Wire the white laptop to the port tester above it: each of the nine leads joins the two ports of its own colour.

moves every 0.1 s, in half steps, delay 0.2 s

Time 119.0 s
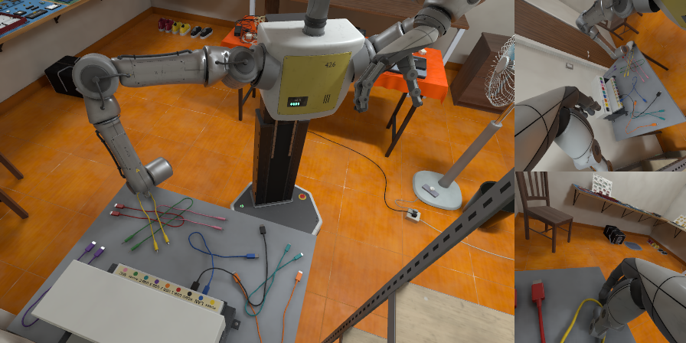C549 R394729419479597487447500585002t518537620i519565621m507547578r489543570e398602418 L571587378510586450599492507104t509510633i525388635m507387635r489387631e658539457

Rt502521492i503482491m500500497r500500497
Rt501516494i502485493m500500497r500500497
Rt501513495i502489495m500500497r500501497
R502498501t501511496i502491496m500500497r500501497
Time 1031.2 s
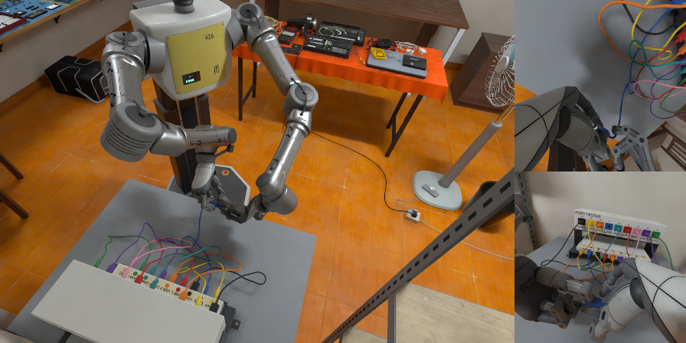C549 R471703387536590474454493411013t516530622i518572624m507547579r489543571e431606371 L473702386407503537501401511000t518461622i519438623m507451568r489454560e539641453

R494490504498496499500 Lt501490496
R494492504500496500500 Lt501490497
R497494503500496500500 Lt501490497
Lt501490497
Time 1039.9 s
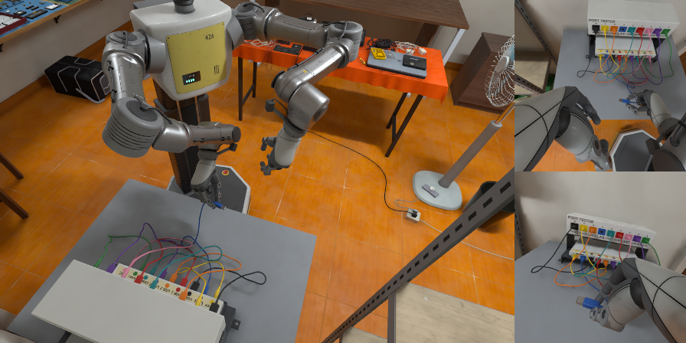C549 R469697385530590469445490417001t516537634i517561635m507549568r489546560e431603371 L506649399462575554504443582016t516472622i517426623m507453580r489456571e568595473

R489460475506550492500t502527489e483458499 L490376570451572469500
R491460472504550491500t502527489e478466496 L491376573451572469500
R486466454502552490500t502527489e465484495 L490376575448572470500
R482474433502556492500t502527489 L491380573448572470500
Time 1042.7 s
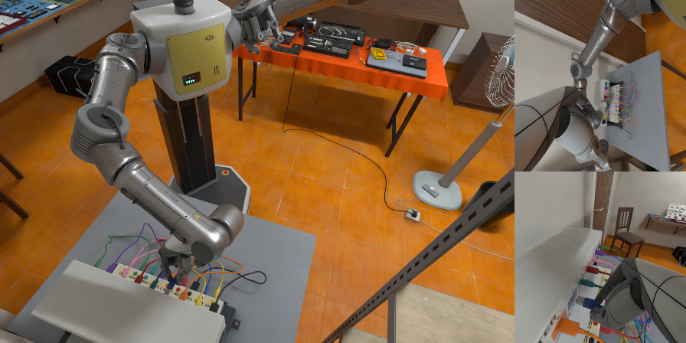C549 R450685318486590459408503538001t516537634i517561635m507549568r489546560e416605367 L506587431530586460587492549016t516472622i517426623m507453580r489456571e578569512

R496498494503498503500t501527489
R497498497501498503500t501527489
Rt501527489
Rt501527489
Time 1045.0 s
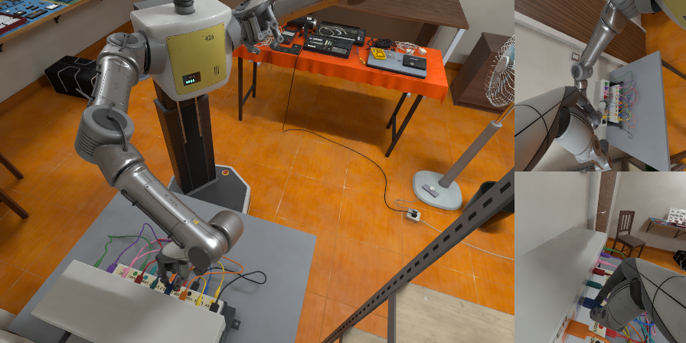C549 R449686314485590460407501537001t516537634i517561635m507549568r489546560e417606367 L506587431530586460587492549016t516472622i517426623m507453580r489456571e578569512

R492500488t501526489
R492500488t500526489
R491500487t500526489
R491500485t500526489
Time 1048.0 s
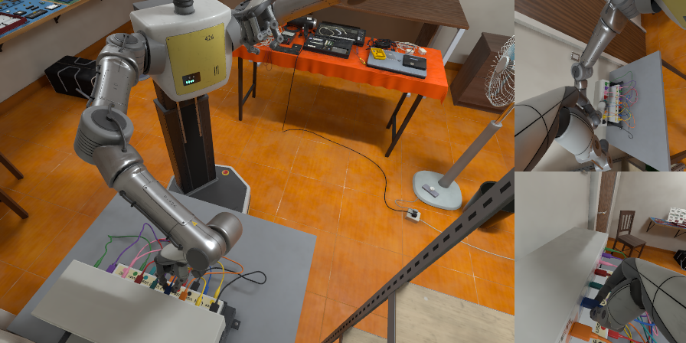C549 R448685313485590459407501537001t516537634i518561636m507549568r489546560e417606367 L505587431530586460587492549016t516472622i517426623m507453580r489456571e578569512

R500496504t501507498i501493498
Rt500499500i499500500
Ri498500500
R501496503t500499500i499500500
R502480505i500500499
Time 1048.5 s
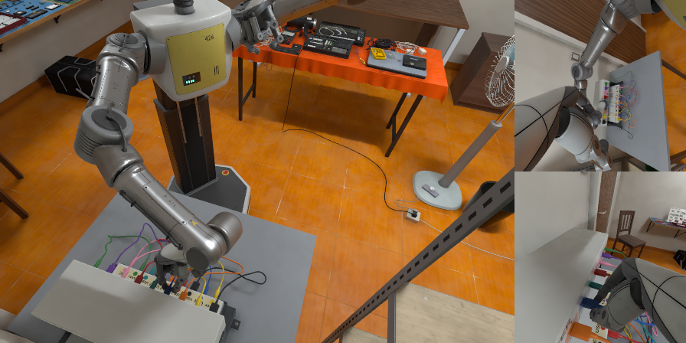C549 R449685313485590460407501537004t516536634i518563636m507549568r489546560e417606367 L505587431530586460587492549016t516472622i517426623m507453580r489456571e578569512

R505462509t500498500i500502499
R517450516t499495500i499507499m500499503r500499503
R530454527t499496500m500497505r500499506
R542462537t500498500i499504500m500499508r500499506
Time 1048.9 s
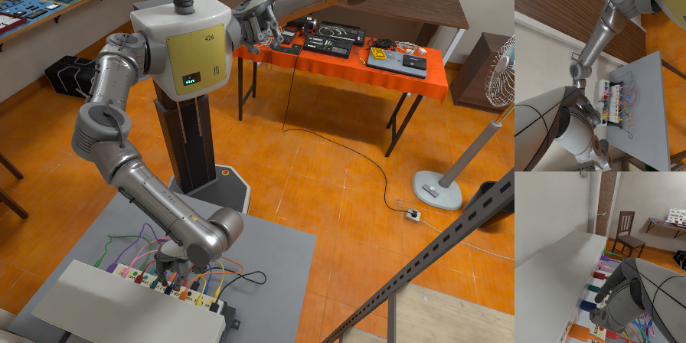C549 R449681314485590460407501537006t516534634i518564635m507549568r489546560e417604367 L506587431530586460587492549016t516472622i517426623m507453580r489456571e578569512

R551474543i499501500m500500505r500499506e543482511
R554480545t500501500m500500503r500499505e553482513
R553482544m500500502r500499504e554480516
R545484541m500500502e550484516
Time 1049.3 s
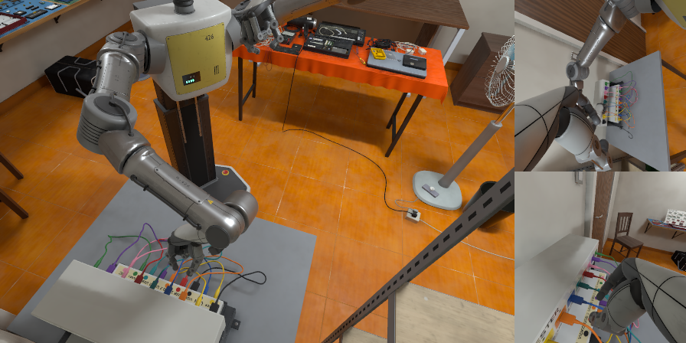C549 R459674321485590459407501537011t515531634i517570635m507547576r489544568e421599369 L506587431530586460587492549016t516472622i517426623m507453580r489456571e578569512

R536486532m499500502e540490514
R518492519m499500502
Rm500500502
Rm500501502
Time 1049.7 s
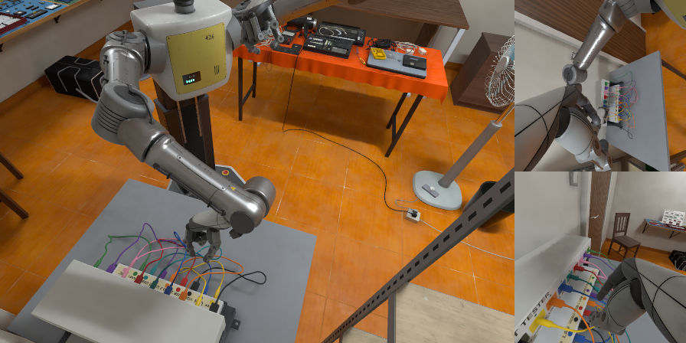C549 R468671329485590459407501537010t515532634i517570635m507546578r489544571e429595372 L506587431530586460587492549016t516472622i517426623m507453580r489456571e578569512

hold
R499498502
hold
R497508507
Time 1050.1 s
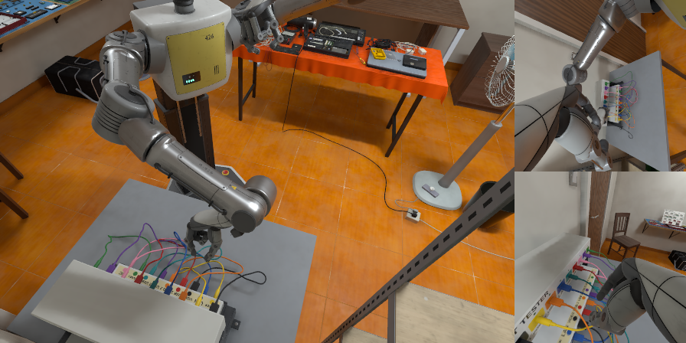C549 R468671329485590460407501537010t515532634i516570635m507547580r489544571e430594372 L506587431530586460587492549016t516472622i517426623m507453580r489456571e578569512

R489528515498500499500t501507498i501493498m500500499r500500499
R483552523t500500501i500499500m500500501r500500501
R479572528499500497500t500504499i500496499m500500501r501500500
R479580526499500497500t501513496i502488496m500500497r500500498
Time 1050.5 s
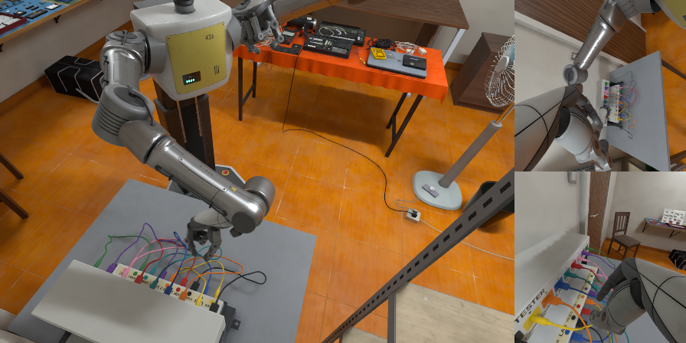C549 R467675330485590459407501537005t516535633i517567634m507547579r489544571e429595371 L506587431530586460587492549016t516472622i517426623m507453580r489456571e578569512

R484580517t500501500i500501500m500501500r500499500
R489576504t500505499i501496499m500500499r500500499
R491570496t498491503i498508503m500500502r500500502
R493564492r500500501
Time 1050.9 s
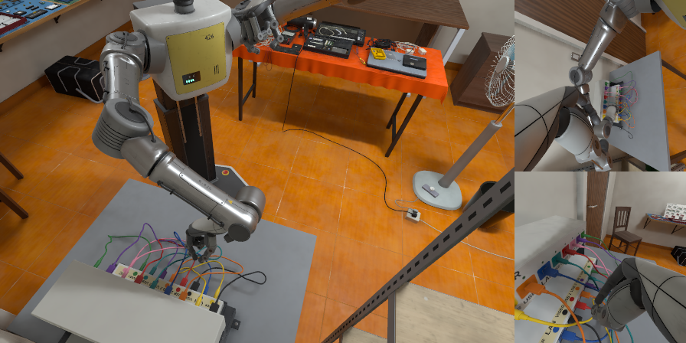C549 R463692334486590458407502537000t517540632i518563633m507547579r489543570e428603370 L506587431530586460587492549016t516472622i517426623m507453580r489456571e578569512

R495558491
R497550492
R496544494
R495538496
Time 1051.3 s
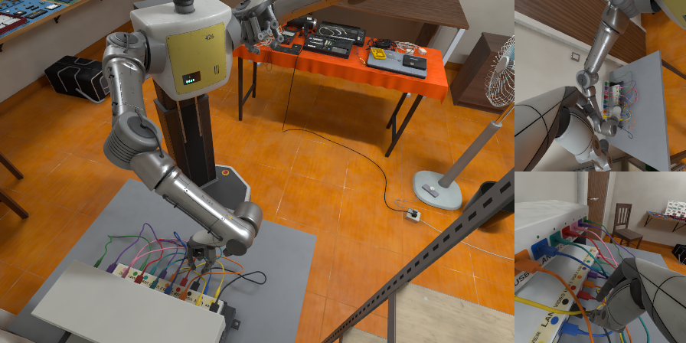C549 R462705332485590459407502537008t516533635i516568636m507547580r489543571e430613370 L506587431530586460587492549016t516472622i517426623m507453580r489456571e578569512

R495532496
R497522497
R498510499
R499500502
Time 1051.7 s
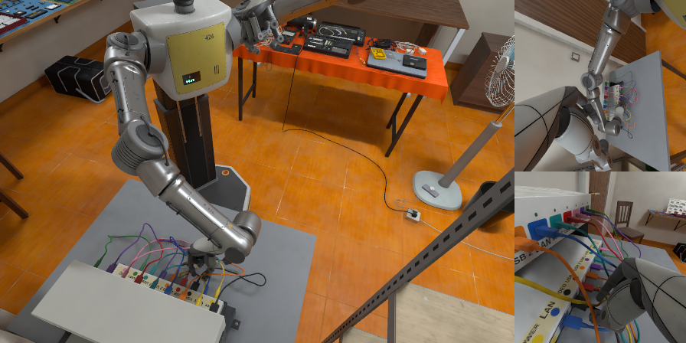C549 R462713330486590458407502537008t516533635i516568636m507547580r489543571e432620372 L506587431530586460587492549016t516472622i517426623m507453580r489456571e578569512

hold
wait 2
R496498498t501505500i501496500
R496498494t501507500i501495500
R496498494i500494500
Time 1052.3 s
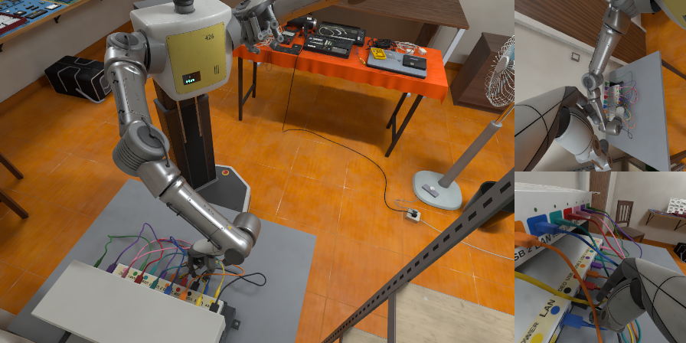C549 R462714330486590458407503537008t516533635i516568636m507547580r489543571e432621372 L506587431530586460587492549016t516472622i517426623m507453580r489456571e578569512

R499498497t501506500i500494500
R498498499t501506500i501494500
Rt500500499i501493499
Ri501493499
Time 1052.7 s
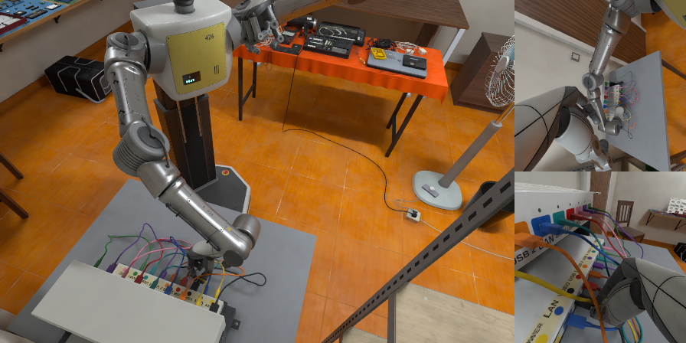C549 R462714329486590458407503537000t517540635i517561636m507547580r489543571e432621372 L506587431530586460587492549016t516472622i517426623m507453580r489456571e578569512

Rt501509498i501493498
R496500498t502520494i503483493m500500497r500501497
R495500496t504530488i505474487r500500497
R494500493t504531486i506471485m500500496r500500497
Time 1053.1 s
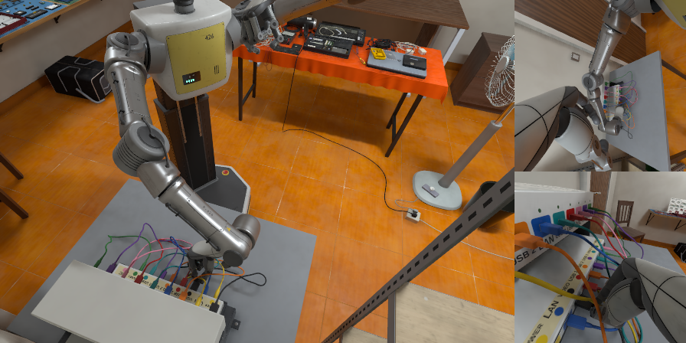C549 R462714329486590458407503537000t517540635i518558636m507547580r489543571e432621372 L506587431530586460587492549016t516472622i517426623m507453580r489456571e578569512

R493498490t504530486m500500497r500500497
R492498490t504530487m500500497r500500497
R491500487t504530487m500500497r500500497
R489500486t504530487m500500497r500501497
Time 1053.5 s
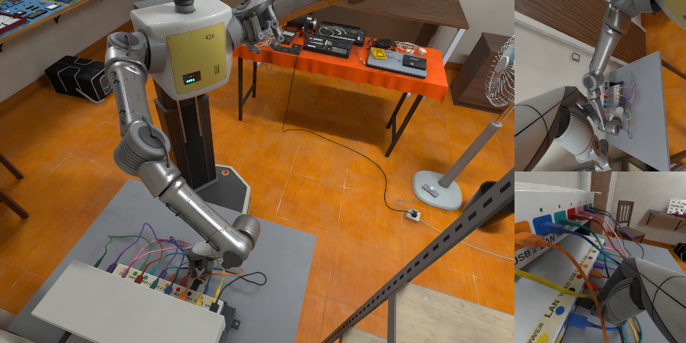C549 R462714329486590459407502537000t517543634i518558636m507547575r489544567e432622372 L506587431530586459587492549016t516472622i517426623m507453580r489456571e578569512

R490500484t504529487m500500497r500501497
Rt504529487m500500497r500501497
Rt504529487m500500497
Rt504529487m500500497r500501498
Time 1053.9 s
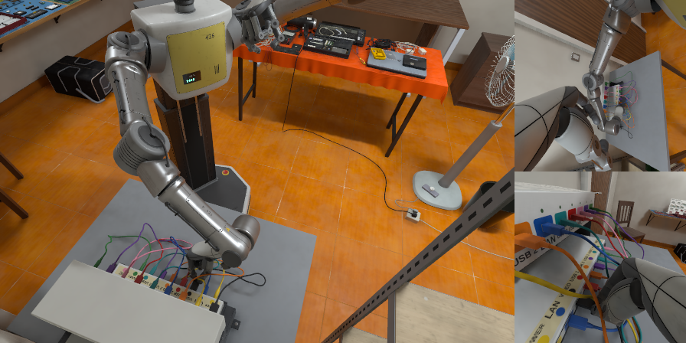C549 R461714328486590459407502537000t517543634i517559636m507547572r489545563e432622372 L506587432530586459587493549016t516472622i517426623m507453580r489456571e578569512

Rt504529487m500501498
Rt504529487r500502499
R491502487t504529487m500501499
R492502490t504529487
R494500495t504529487
R495500498t504529487
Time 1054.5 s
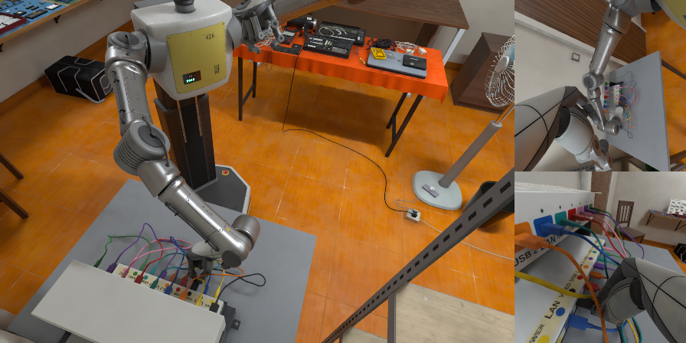C549 R461714328486590459407502537000t517543634i517559636m507549568r489547560e432622372 L506587431530586459587493549016t516472622i517426623m507453580r489456571e578569512

R497500501t504529487
R498500504t504529487
R498498505t504529487
Rt504529487
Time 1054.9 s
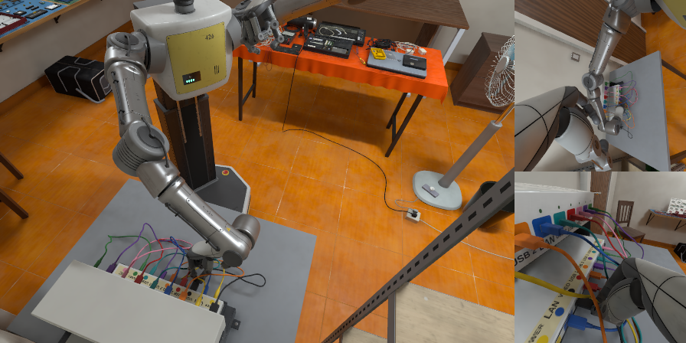C549 R461714329486590458407503537000t517543634i517559636m507549568r489547560e432621372 L506587431530586460587492549016t516472622i517426623m507453580r489456571e578569512

R498498504t504529487
Rt504529487
Rt504529487
Rt504529487
Rt502520491i504480490m500500502r500498503
R499498502t500504497i501496497m500498507r500499505
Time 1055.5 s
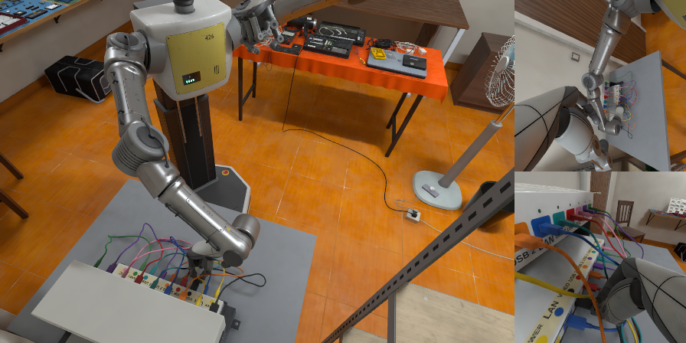C549 R461714329486590458407503537000t517543634i518558636m507549568r489547560e432621372 L506587431530586460587492549016t516472622i517426623m507453580r489456571e578569512

Rt499492500i499508500m500497509r500497508
R500496504t498490500i499509500m500499508r500499506
R501482507t499490500i499509500m500500505r500499505
R502468510t499496500i499504500r500499503
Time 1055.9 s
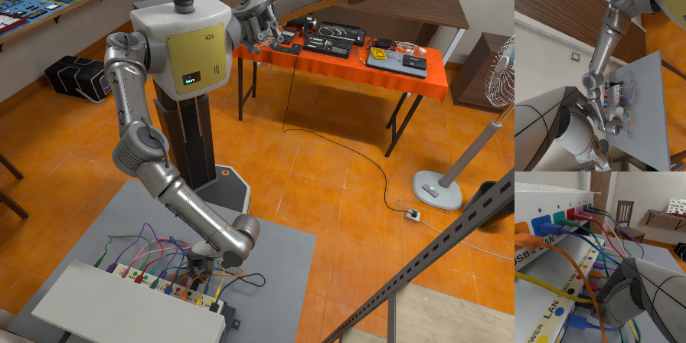C549 R461714329486590458407503537000t517539634i517562635m507546576r489544567e432621372 L506587431530586460587492549016t516472622i517426623m507453580r489456571e578569512

R501454512i500501500m500500502
R500448513t500501500i500499500r500500501
R501440512t500501500
R501438512
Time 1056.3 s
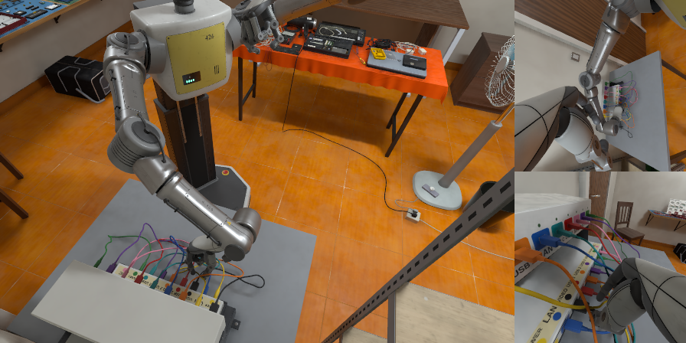C549 R462707331486590458407503537009t516533634i517568635m507547580r489543571e431617371 L506587431530586460587492549016t516472622i517426623m507453580r489456571e578569512

R502446510
R500456509
R500474504
hold
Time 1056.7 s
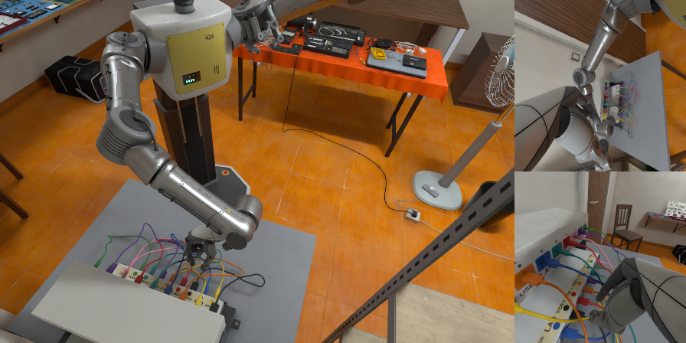C549 R463696333486590458407503537008t516533634i517568635m507547580r489544571e428608370 L506587431530586460587492549016t516472622i517426623m507453580r489456571e578569512

hold
hold
R500476509t500497500i500503500
R501452516t499494500i500507500
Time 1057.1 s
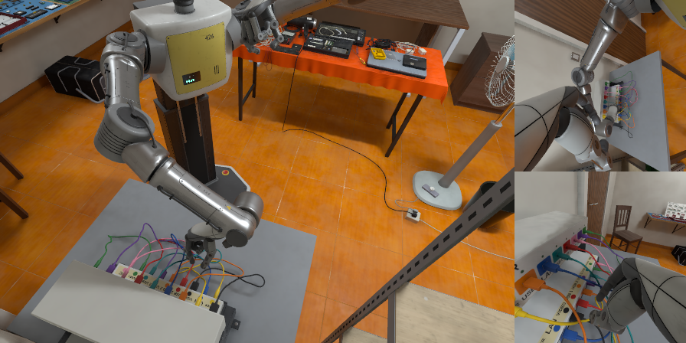C549 R463694333486590458407503537007t516533634i517568635m507547580r489544571e427606370 L506587431530586460587492549016t516472622i517426623m507453580r489456571e578569512

R504426524t499491500i500509500
R506416536t498490500i499511500
R508414554t498489500i499511500e502432510
R509422572t498489500i499511500e509428515
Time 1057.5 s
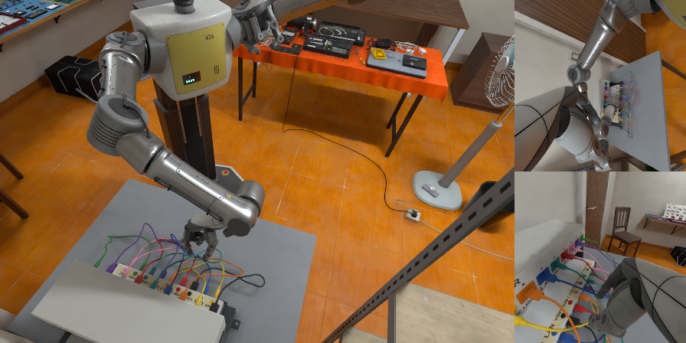C549 R464683336486590458407503537019t515526634i517576635m507547581r489544571e426601370 L506587431530586460587492549016t516472622i517426623m507453580r489456571e578569512

R509428590t498489500i500510500e515426520
R510436599t498489500i500510500e516434523
R508438603t498490500i500510500e517446521
R506444597t498490500i500511500e516448523
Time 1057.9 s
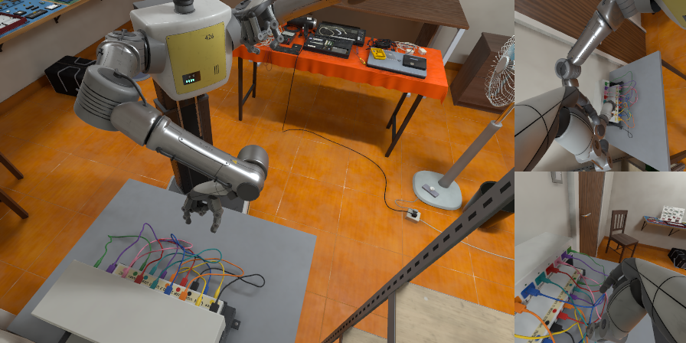C549 R466668352487590458407503537040t512512634i516590635m507547581r489544571e425585372 L506587431530586460587492549016t516472622i517426623m507453580r489456571e578569512

R504454577t498490499i500511500e521450525
R503470552t498489500i500510500
R501486527t499489499i501509499
R500496509
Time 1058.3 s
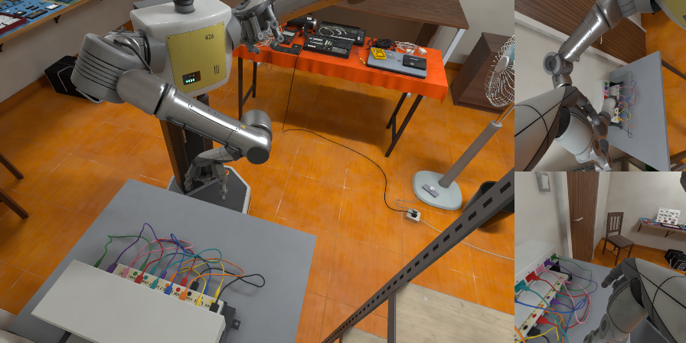C549 R467657369486589457407503537061t510499634i516605635m507547581r489544571e427573377 L506587431530586460587492549016t516472622i517426623m507453580r489456571e578569512

hold
Ri500502499
hold
R498498504
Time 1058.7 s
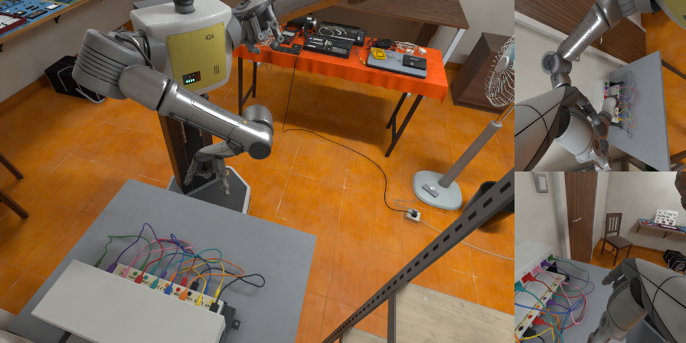C549 R468657371486590458407503537072t509490633i517610635m507547581r489544571e428571378 L506587431530586460587492549016t516472622i517426623m507453580r489456571e578569512

hold
hold
hold
hold
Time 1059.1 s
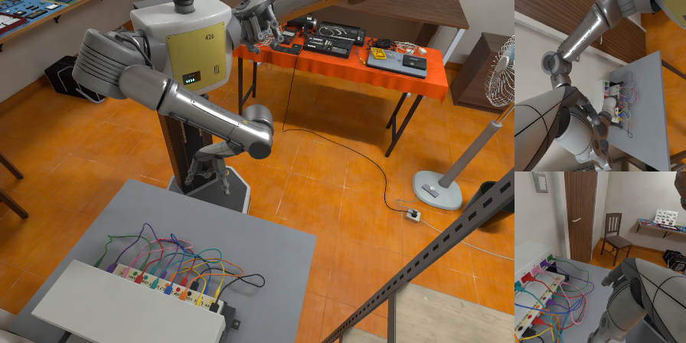C549 R468656371486590458407503537071t509490633i517607636m507547581r489544571e428571378 L506587431530586460587492549016t516472622i517426623m507453580r489456571e578569512

hold
hold
hold
hold
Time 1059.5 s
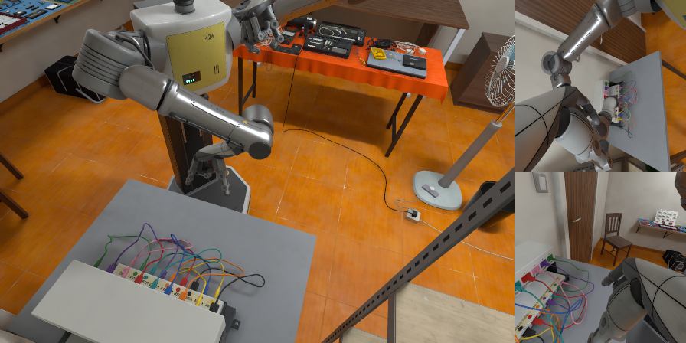C549 R468656371486590458407503537071t509490633i517607636m507547581r489544571e428571378 L506587431530586460587492549016t516472622i517426623m507453580r489456571e578569512

hold
hold
hold
hold
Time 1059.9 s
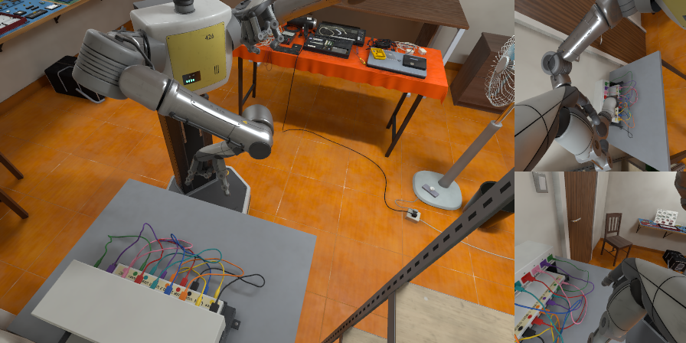C549 R468656371486590458407503537071t509490633i517607636m507547581r489544571e428571378 L506587431530586460587492549016t516472622i517426623m507453580r489456571e578569512

done
